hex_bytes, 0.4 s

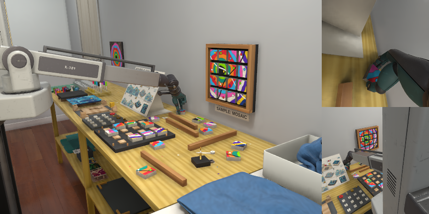R 96 470 1623, 22 98 -4, 17 0 98, 46, tips 15 14 122, 24 74 123, 6 75 122, -9 31 75, -17 31 66. Base. Camera 1289, -1 26 96, 100 4 0

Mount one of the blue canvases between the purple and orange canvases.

73F7854FF8407FD917AAE80080D7FE7FF7DD7FC8067E98068037F17CA7FA7F47B8800800800
